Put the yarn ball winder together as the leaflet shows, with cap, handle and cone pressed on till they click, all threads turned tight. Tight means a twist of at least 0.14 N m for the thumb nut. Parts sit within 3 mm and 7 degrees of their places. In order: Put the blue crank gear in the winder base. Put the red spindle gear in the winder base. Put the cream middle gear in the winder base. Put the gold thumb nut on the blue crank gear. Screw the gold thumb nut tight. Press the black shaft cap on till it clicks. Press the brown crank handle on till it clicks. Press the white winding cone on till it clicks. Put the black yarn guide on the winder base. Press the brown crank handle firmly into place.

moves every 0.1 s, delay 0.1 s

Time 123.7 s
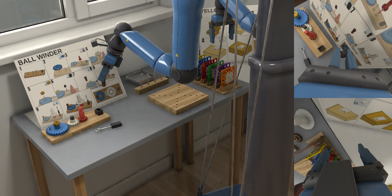C528 R587662697500600500594500533094e618628628 L443667612451587506510499599020e529639558

L465500456500485500500
L466500456500485500500
L466500455499485501500
L467500455499486501500
L468500454499486500500
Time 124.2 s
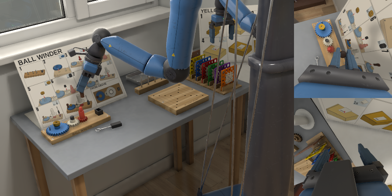C528 R587662697500600500594500533094e618628628 L424667589451587492482499598020e522638560

L468501454499486500500
L468504454500486501500
L468508457500487501500
L471515464499490500500
L475521472499493500500
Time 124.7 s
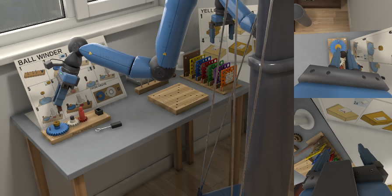C528 R587662697500600500594500533094e618628628 L406669565455587480458499591020e509635560

L482520483
L490516492
L495509497
hold
hold
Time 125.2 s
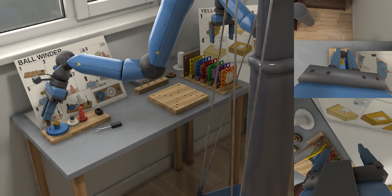C528 R587662697500600500594500533094e618628628 L397678557456587476453500588020e502633559

hold
hold
L501502500501500500500
L501504500
L501505500
L501505500
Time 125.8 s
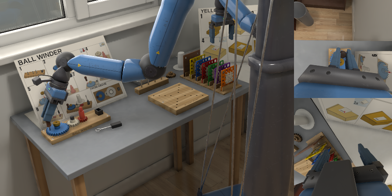C528 R587662697500600500594500533094e618628628 L397679556456587477453499588020e502633558

L500505500
L500505500
L500505500
L500505500
L500505500
